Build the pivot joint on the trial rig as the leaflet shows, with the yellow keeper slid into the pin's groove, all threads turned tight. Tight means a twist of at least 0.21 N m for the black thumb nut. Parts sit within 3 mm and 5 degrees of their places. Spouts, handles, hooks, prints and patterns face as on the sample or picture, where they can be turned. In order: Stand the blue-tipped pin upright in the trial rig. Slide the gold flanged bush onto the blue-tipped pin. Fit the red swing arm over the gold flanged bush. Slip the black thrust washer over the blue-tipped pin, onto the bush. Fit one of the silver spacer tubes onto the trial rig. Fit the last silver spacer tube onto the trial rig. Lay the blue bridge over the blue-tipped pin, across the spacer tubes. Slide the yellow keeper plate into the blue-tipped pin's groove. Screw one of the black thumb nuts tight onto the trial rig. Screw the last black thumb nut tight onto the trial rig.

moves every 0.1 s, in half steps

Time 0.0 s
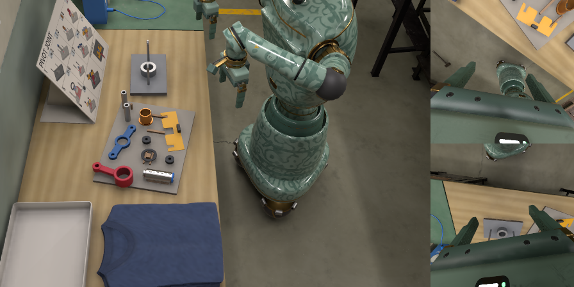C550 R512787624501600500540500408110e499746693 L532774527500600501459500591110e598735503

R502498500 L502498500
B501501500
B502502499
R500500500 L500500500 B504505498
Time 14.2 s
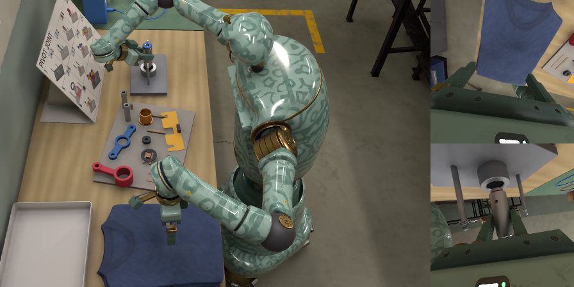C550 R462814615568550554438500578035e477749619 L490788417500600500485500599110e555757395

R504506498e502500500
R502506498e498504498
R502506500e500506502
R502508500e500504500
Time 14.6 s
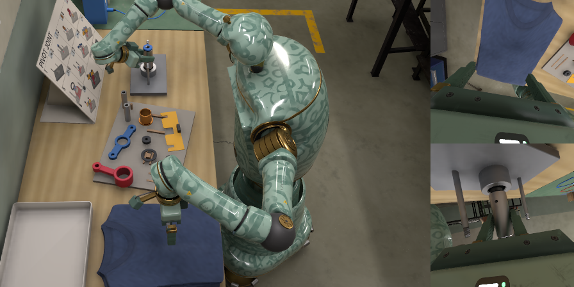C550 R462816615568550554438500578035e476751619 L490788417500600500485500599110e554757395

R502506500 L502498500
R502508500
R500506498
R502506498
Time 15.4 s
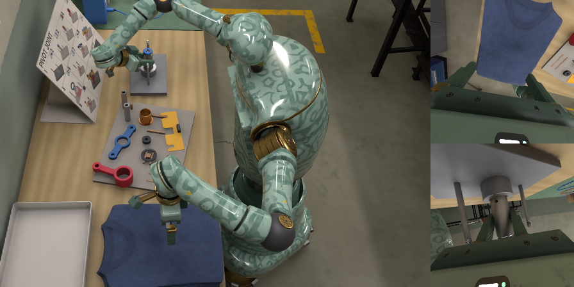C550 R462820615568550554437500578035e475754619 L490788417500600500485500599110e555757395

R504506498
R502508498
R504508498
R504506498
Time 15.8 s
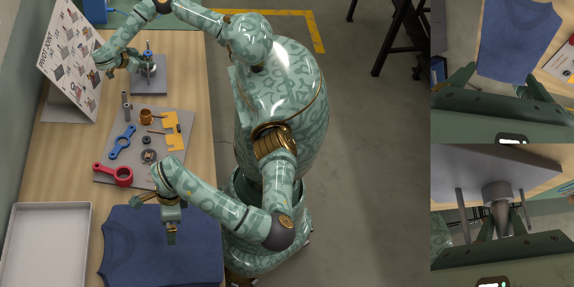C550 R462823615568550554437500578035e475756619 L490788417500600500485500599110e555757395

hold
hold
hold
R502496500500500500500
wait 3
R502498500500500500513
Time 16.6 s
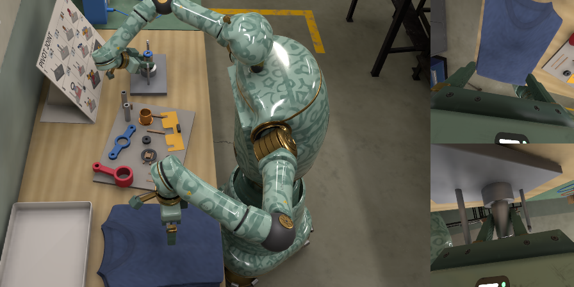C550 R462823615567550554437500578035e475756620 L490788417500600500485500599110e555757395

hold
hold
R500500500
R498494496
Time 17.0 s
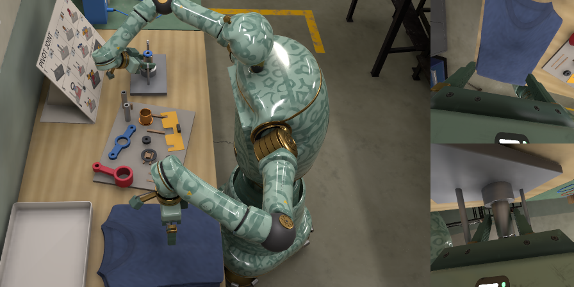C550 R462823615567550554437500578048e475756619 L490788417500600500485500599110e555757395

R491482491
R481466481
R470450472
R464440466496500502500
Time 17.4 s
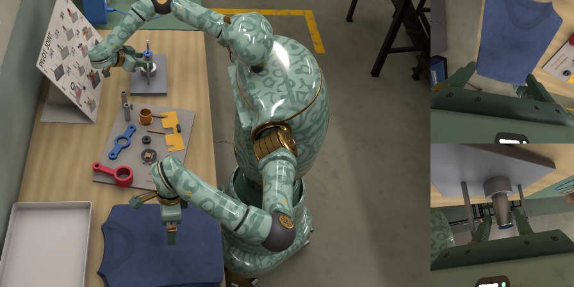C550 R458817611568550554437500578048e474752613 L490788417500600500485500599110e555757395

R464432466487496511500
R467430464479494520520
R471430456476492524500
R476436444474492524500e519466511
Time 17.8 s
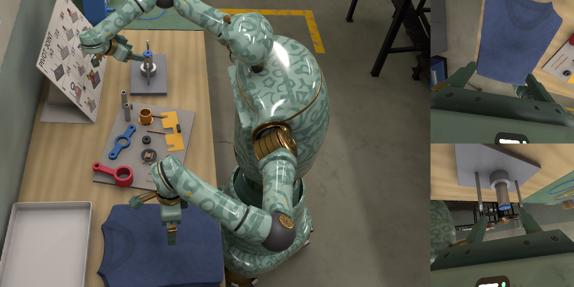C550 R450803603559564549434502576068e477742610 L490788417500600500485500599110e555757395

R483448433476492524500e515480515
R495466426476492524500
R506486417476492524500
R518508413473492522500e496524522
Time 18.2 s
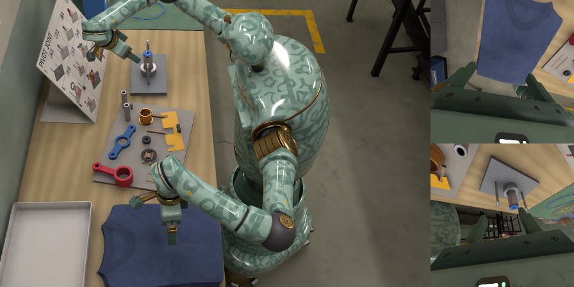C550 R449795588543581540429503571068e478740613 L490788417500600500485500599110e555757395

R526528410474492524500
R530542414472492524500
R534552417472492524500
R535560423472494526500
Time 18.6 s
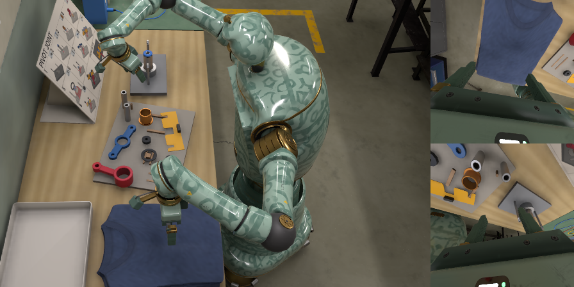C550 R454802570525593525424503565068e476751618 L490788417500600500485500599110e555757395

R535566429470494526500
R534570435472492524500
R530570446473492522500
R523566456477492520500
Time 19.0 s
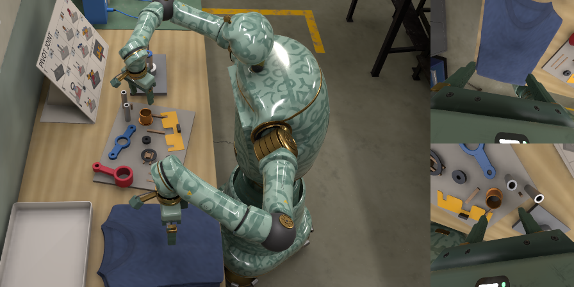C550 R460816556507599507421501561068e474766621 L490788417500600500485500599110e555757395

R514552475485496513500
R507536489490498507500
R504518498
hold
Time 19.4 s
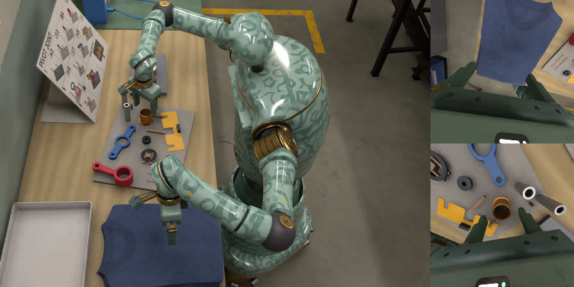C550 R462824553500600500420500559068e474773623 L490788417500600500485500599110e555757395

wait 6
R500500500
hold
hold
hold
R502512500
R500526500
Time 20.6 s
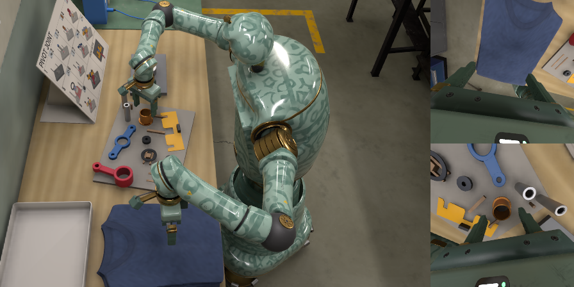C550 R462825553500600499419501559068e474773623 L490788417500600500485500599110e555757395

R500532500
R500530498
R502524498
R502518500
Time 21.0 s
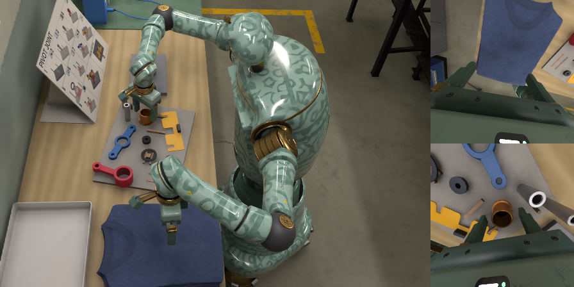C550 R462831552501600500419501559068e474777623 L490788417500600500485500599110e555757395

R500510502
hold
R502500500
R502498500500500500460
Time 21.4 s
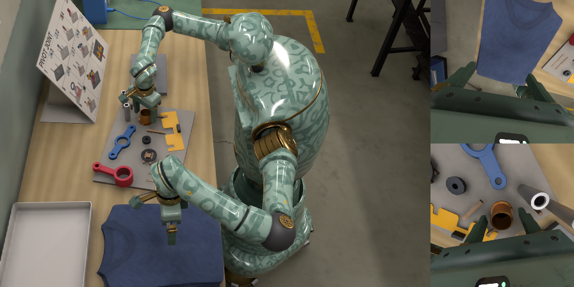C550 R462833553500600499420501559068e475778623 L490788417500600500485500599110e555757395

R502498500500500500460
R500498500500500500460
R500500500500500500490
R502496500500500500490
R502478502500500500490
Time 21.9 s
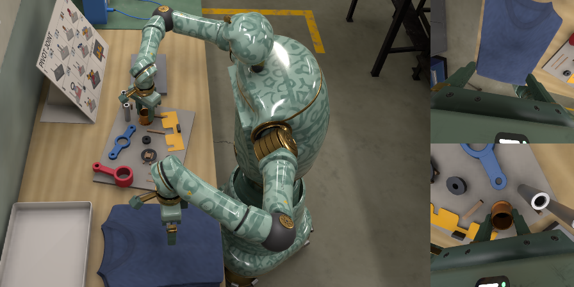C550 R462833553500600500420501559042e474778623 L490788417500600500485500599110e555757395

R500454506
R500432524
R501422544
R499420568
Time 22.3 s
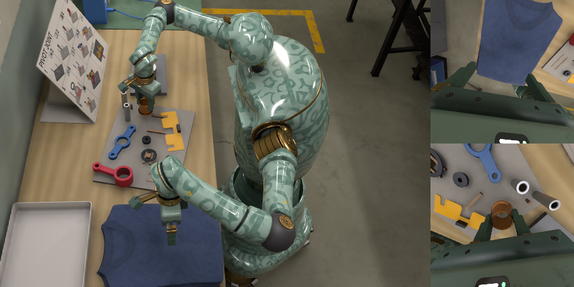C550 R462821557500600499419501559042e476771628 L490788417500600500485500599110e555757395

R498422582
R497426594
R497432598
R497440604
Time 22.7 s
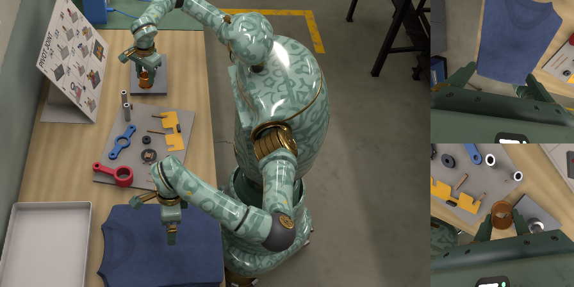C550 R461806576500600499419501559042e487763642 L490788417500600500485500599110e555757395

R497446606502500500500
R498452608
R498460610
R497472604
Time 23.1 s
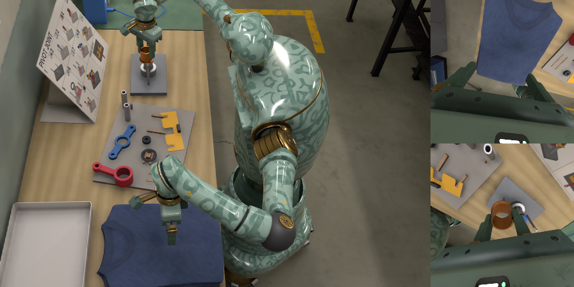C550 R461796598500600499419501559042e501760654 L490788417500600500485500599110e555757395

R499488592
R499508570
R499522546
R498530524
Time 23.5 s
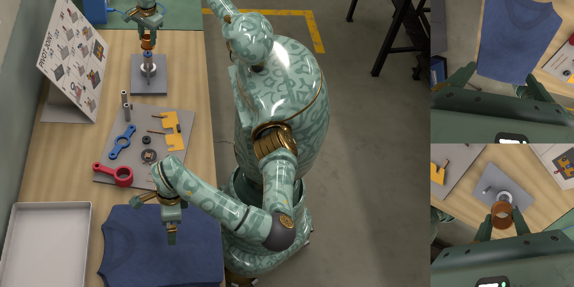C550 R460797612500600499419501559042e510762660 L490788417500600500485500599110e555757395

R499530508
R500518502
hold
R502498500
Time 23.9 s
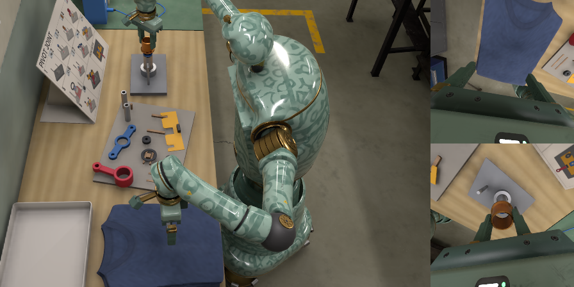C550 R460802613500600500419500559042e511764661 L490788417500600500485500599110e555757395

hold
hold
R500508500
R502520500500500502500
R502524500
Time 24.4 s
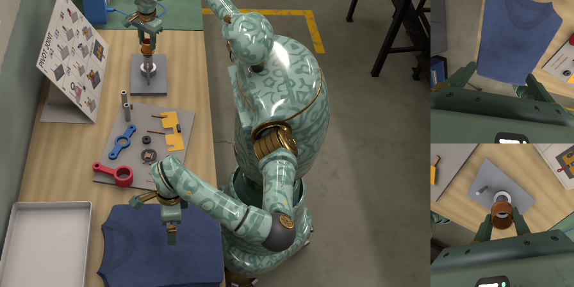C550 R460804613500600500419500559042e511765661 L490788417500600500485500599110e555757395

R502522500
R500522500
R502526500
R502536500
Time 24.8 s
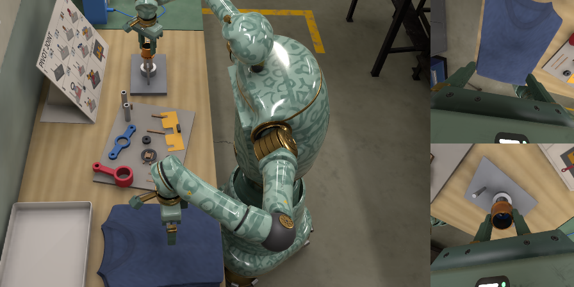C550 R460809613499600500419500559042e512767662 L490788417500600500485500599110e555757395

R502548500
R502552500
R500552500
R500540500
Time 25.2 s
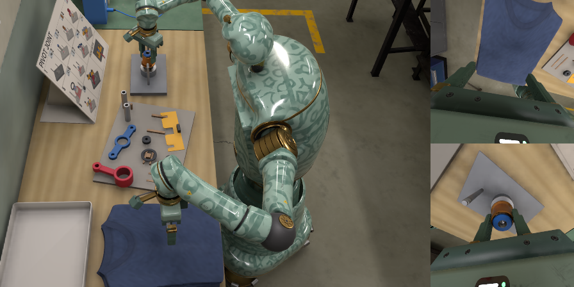C550 R460820613499600500419500559042e513770662 L490788417500600500485500599110e555757395

R502526500
R502512500
hold
hold
R500498500
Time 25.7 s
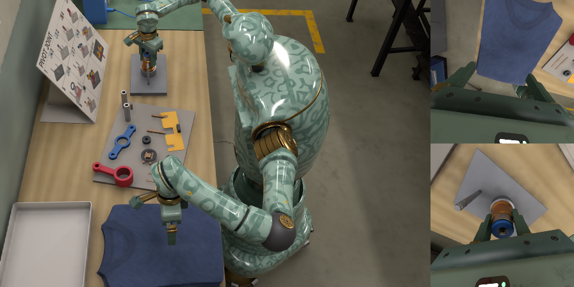C550 R460823613499600499419500559042e513771662 L490788417500600500485500599110e555757395

hold
hold
hold
R500500500500500500513
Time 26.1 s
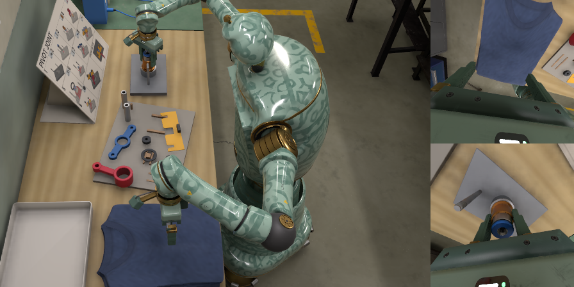C550 R460823613500600500419500559043e513771662 L490788417500600500485500599110e555757395

hold
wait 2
R502498500
R502486500
R502468500
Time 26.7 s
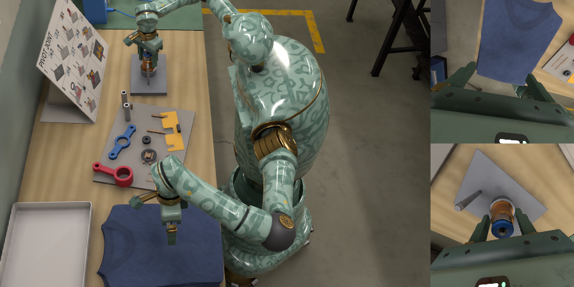C550 R460823613500600500419500559055e513770662 L490788417500600500485500599110e555757395

R502448500
R502434500
R502440494
R499456486500500500532
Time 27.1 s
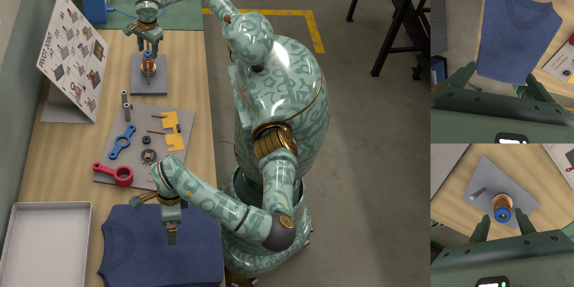C550 R460811613499600499419500559055e512768662 L490788417500600500485500599110e555757395

R497472462502498500500
R495482436500496500500
R494490410500494500500
R492496392500492500500
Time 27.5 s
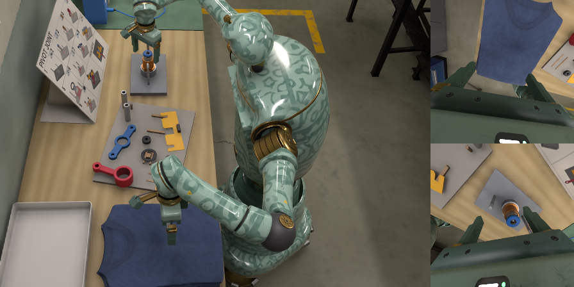C550 R459807601499600500418500557087e503765656 L490788417500600500485500599110e555757395

R492500384500492500500
R492502382500494500500
R492504384498494500500
R492506384498492500500e432494415
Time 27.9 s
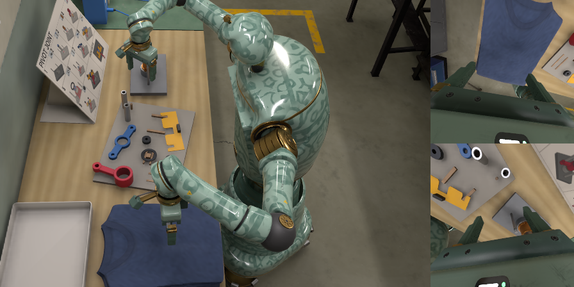C550 R457807577500600501415499553087e486763641 L490788417500600500485500599110e555757395

R492508382498492500500e437492408
R490508382498492500500e443496402
R492510384498494500500
R492512384498494502500
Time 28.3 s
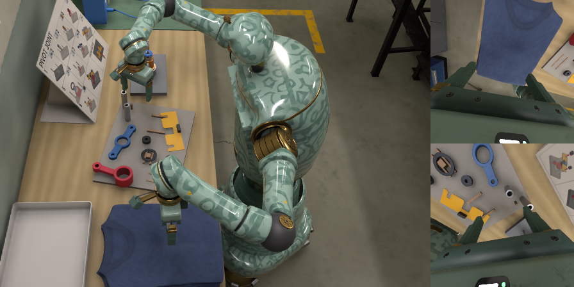C550 R455809553500600501412500548087e474762621 L490788417500600500485500599110e555757395

R492512384500492502500
R492512384500492500500
R490514384498494500500
R490516386498494502500
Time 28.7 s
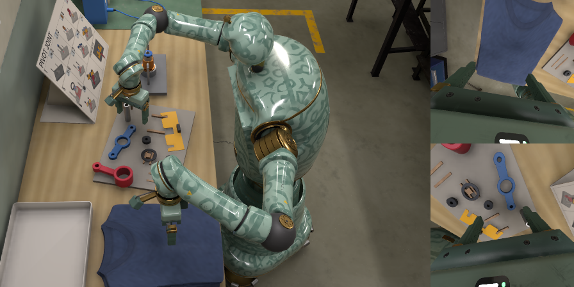C550 R453811529501600501410500544087e469762598 L490788417500600500485500599110e555757395

R490516386498492502500
R490516386498492502500
R490520386498492502500
R490522388498494502500
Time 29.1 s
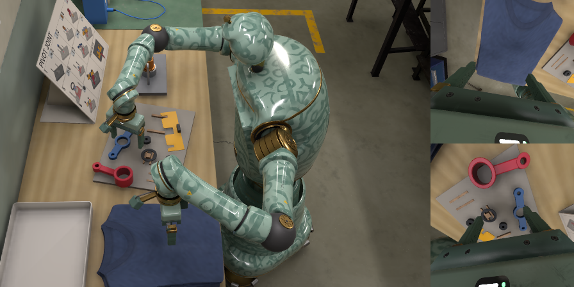C550 R451815505501600501408500539087e470763573 L490788417500600500485500599110e555757395

R493524400500494502500
R494526416500494502500
R494528444
R494528472498498502500
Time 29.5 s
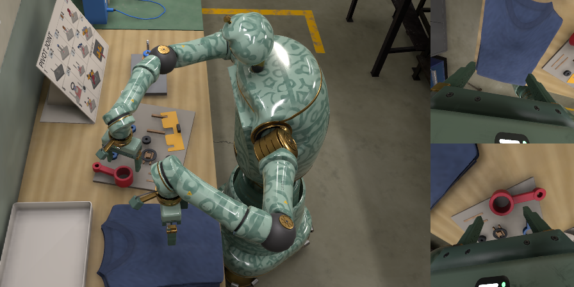C550 R450821487501600501407500536087e478767553 L490788417500600500485500599110e555757395

R495520490
hold
hold
hold
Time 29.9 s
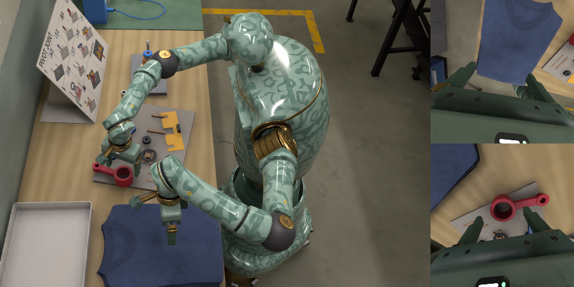C550 R450823486500600501406500535087e479768551 L490788417500600500485500599110e555757395

hold
hold
R498514502498500498500
R496528500
R496532500
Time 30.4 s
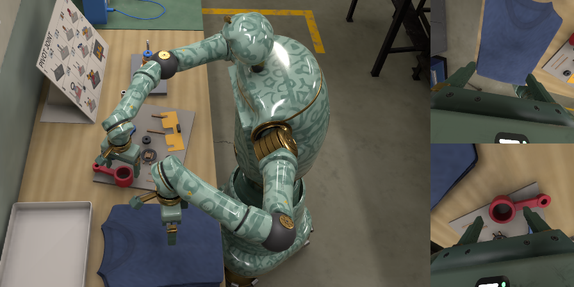C550 R449826486501600500406501535087e478770552 L490788417500600500485500599110e555757395

R500526500500500500460
R502514502500500500460
R502504502500500500460
R500502502500500500490
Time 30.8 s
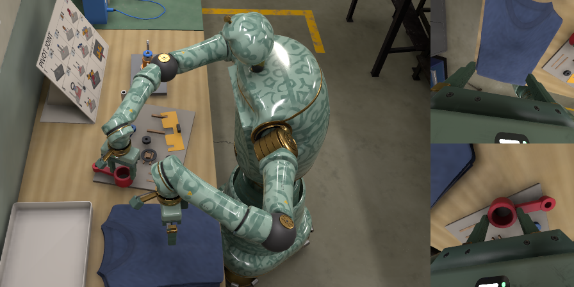C550 R449830486501600500406501535061e478772551 L490788417500600500485500599110e555757395

R500500502500500500490
R500486502500502500490
R502468506500508500500e497490508
R509452517500518502500
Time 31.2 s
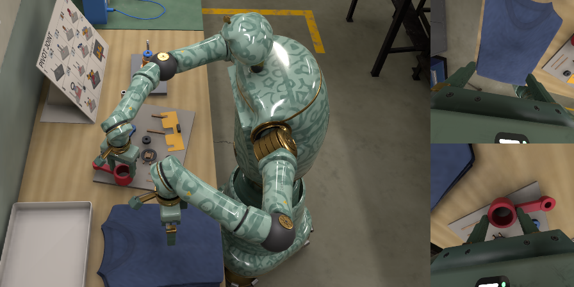C550 R449826487501600500408502539061e478771552 L490788417500600500485500599110e555757395

R520446533500530502500
R528450554500542502500
R533454572500550500500
R534458584500554500500
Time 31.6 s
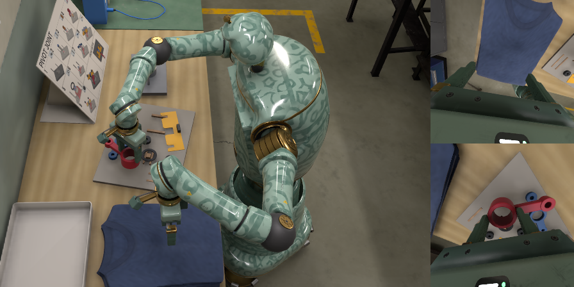C550 R455817499501600499424501565061e472767566 L490788417500600501485500599110e555757395

R532460588500556500500
R530464590500556500500
R526466590500556498500
R521466595500556498500
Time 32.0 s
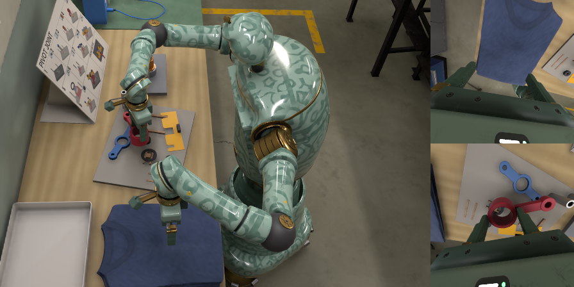C550 R461810517501600499456502590061e468766586 L490788417500600501485500599110e555757395

R517468595502556500500e500504588
R513470595502556500500e504506584
R509472596502556500500e510502587
R503472598502556500500e516496589
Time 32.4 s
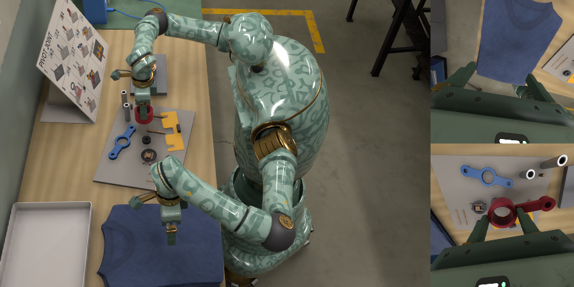C550 R463805537500600499495501600061e469767604 L490788417500600500485500599110e555757395

R501472598502556500500e522496589
R501474598500556498500e528496588
R497476598500556498500e532496582
R495478599502556500500
